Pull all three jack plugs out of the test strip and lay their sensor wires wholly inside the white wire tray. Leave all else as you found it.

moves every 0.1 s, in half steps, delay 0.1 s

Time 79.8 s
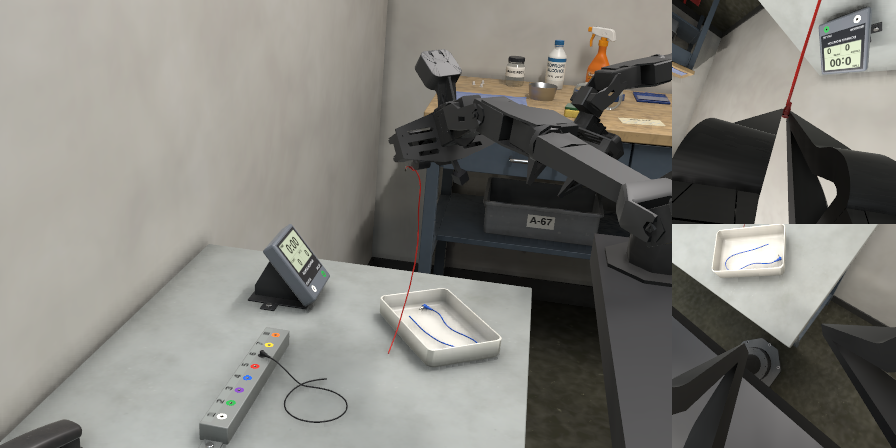C521 R588607575454584471442496581066 L530580537460548578411500454005

L530390516516510508500
L526404514512508507500
L523416512511506506500
L519436508
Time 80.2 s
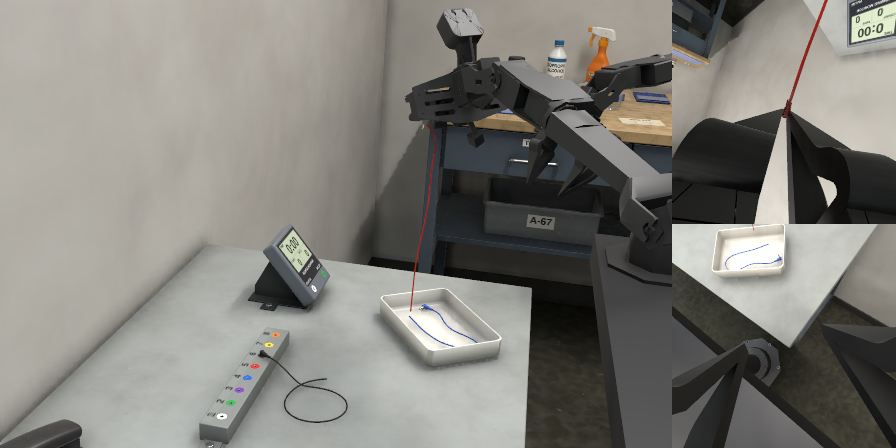C521 R588607575454584471442496581066 L534566541462541583409500458005

L514452503507504504500
hold
hold
hold
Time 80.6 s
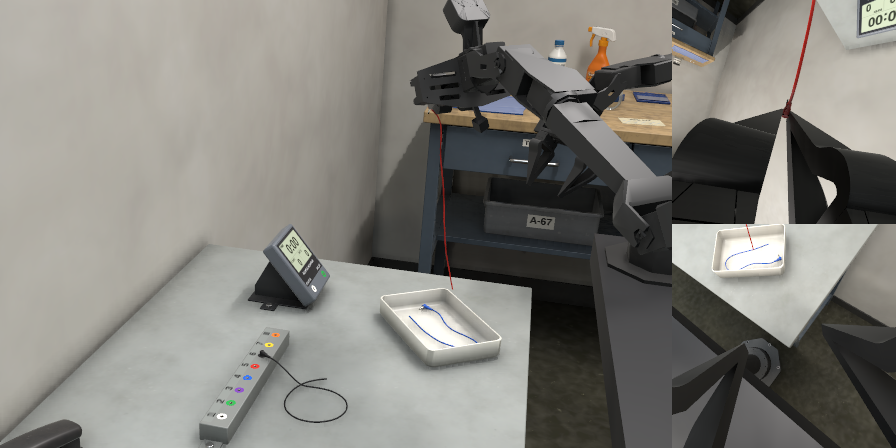C521 R588607575454584471442496581066 L536562542463540584409500459005

hold
hold
hold
hold
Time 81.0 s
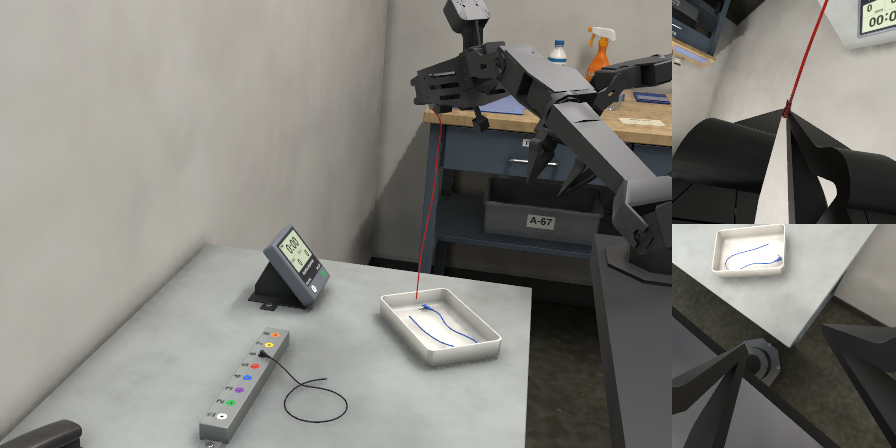C521 R588607575454584471442496581066 L536562542463540584409500460005

hold
L508478498505502503500
L511494501502502501500
L510524503496502500500
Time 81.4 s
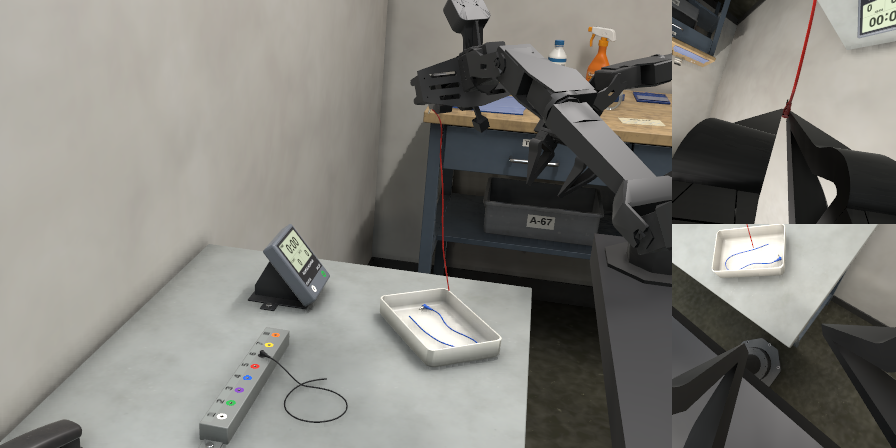C521 R588607575454584471442496581066 L536562542463540584409500460005

L509546500490502497500
L496560486487502495500
L482562466487500495500
L467550439488500496500
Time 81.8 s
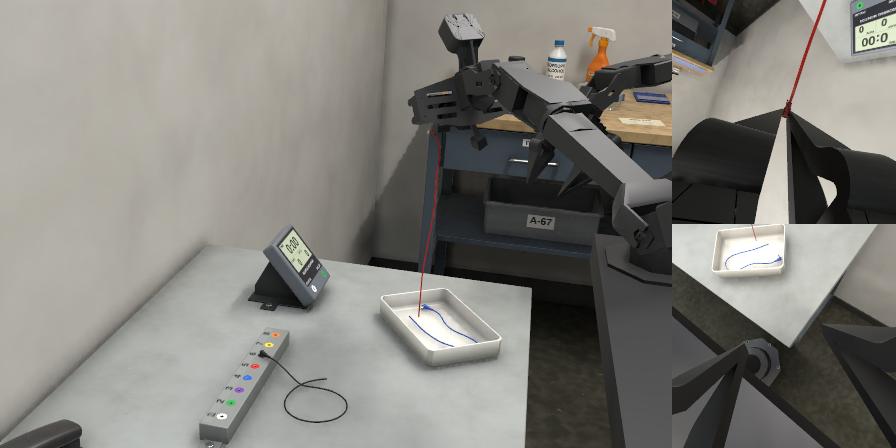C521 R588607575454584471442496581066 L536573543465547581408500460005

L458526414495498497500
L470512400496498498500
L496514398496498498500
L531524412495500497500
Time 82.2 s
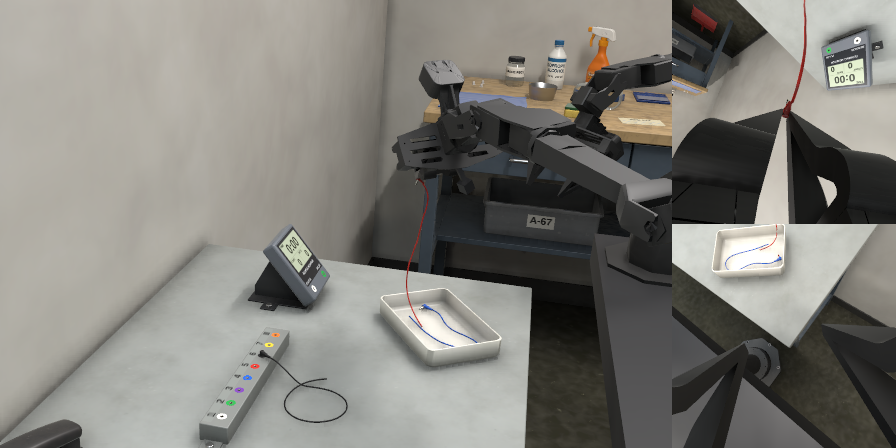C521 R588607575454584471442496581066 L532587535467556576408500461005

L558532434495500497500
L574538463494500499500
L584542491492502498500
L581542523492504498500
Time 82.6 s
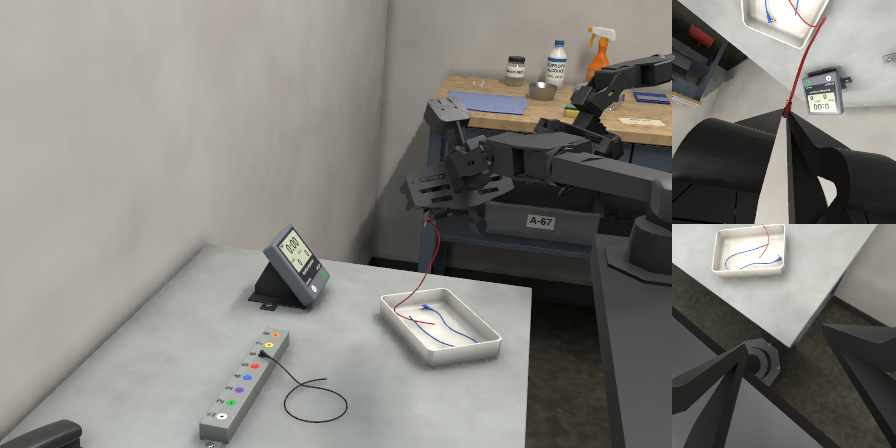C521 R588607575454584471442496581066 L536600521469564570409500459005

L566542547490504497500
L541554567488502496500
L517564582487500495500
L495562586488500496500
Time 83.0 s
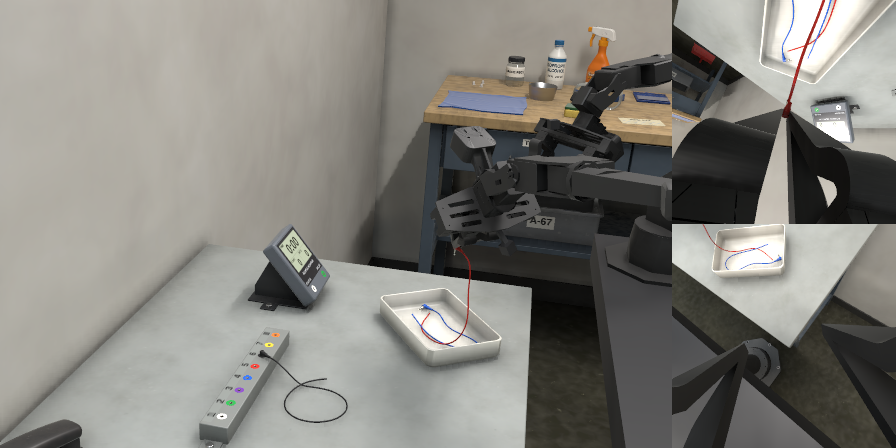C521 R588606575454584471442496581066 L547611526472570565408500460005

L478562583488500496500
L459560576489500494500
L444556566489500494500
L438552548491500495500
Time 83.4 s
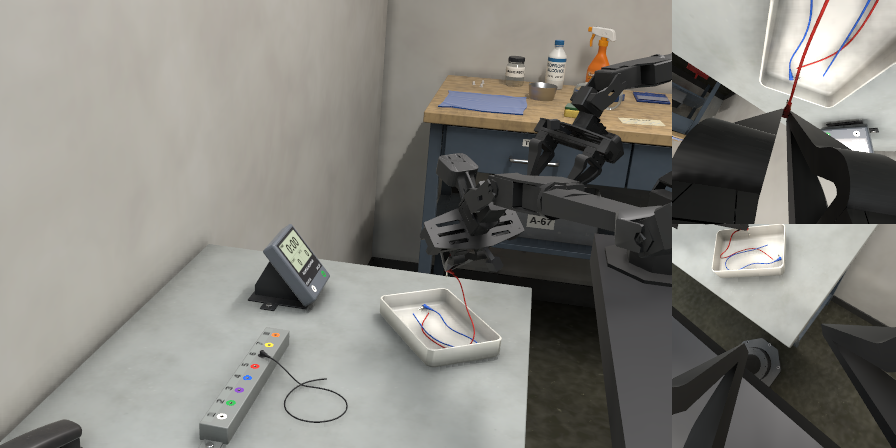C521 R588606575454584471442496581066 L545626538475577558408500461005

L435546529493498496500
L450534514495498497500
L467520507
L483500507502500501500
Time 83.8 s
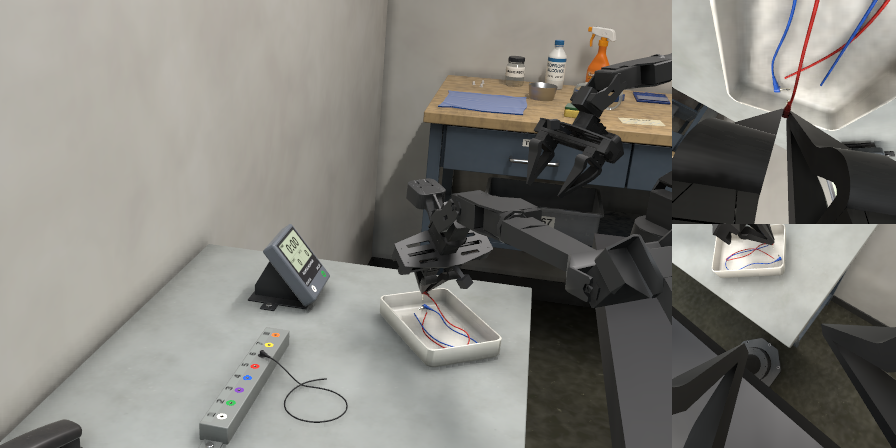C521 R588606575454584471442496581066 L537638544478583552408500460005

hold
hold
hold
L496468507505500503522
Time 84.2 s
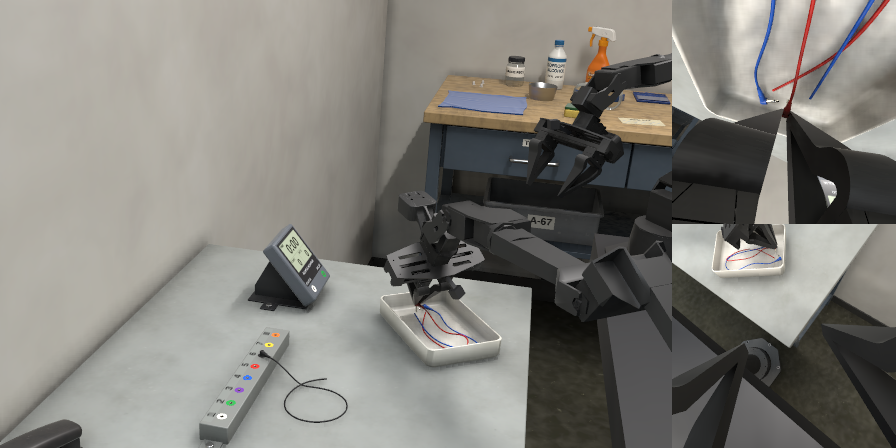C521 R588606575454584471442496581066 L536642543478584550408500460005

hold
hold
L495470509
hold
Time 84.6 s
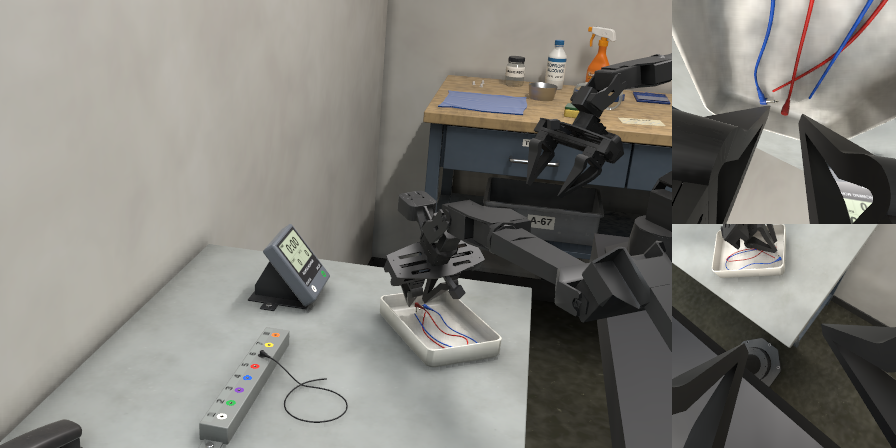C521 R588606575454584471442496581066 L536642543478584550408500460027

hold
hold
L497456505
L497442501
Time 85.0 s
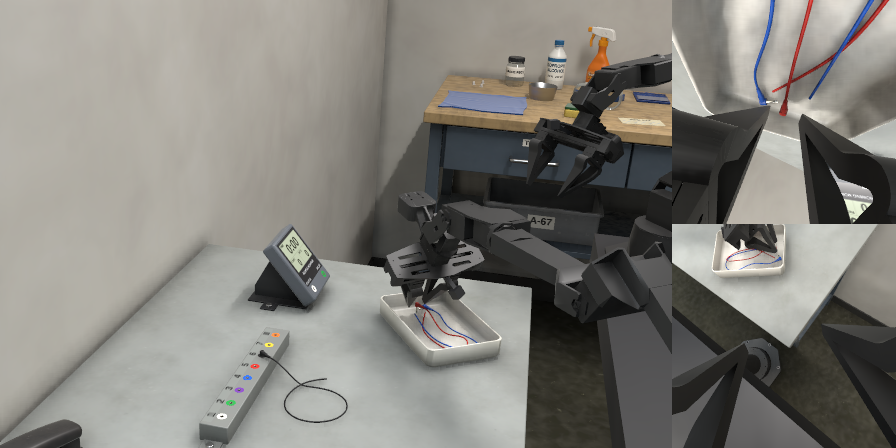C521 R588606575454584471442496581066 L536643543478584549408500460027

L499414493
L497382480
L481356463511496506500
L456352442512490507500
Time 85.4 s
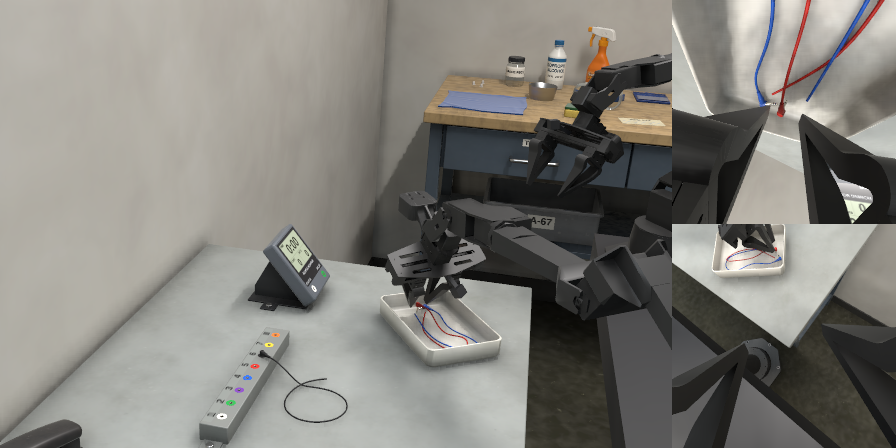C521 R588606575454584471442496581066 L537641542479585548408500460027

L422382424511484508500
L395414412510480510503
L377438407512476511500
L371448406512476511500
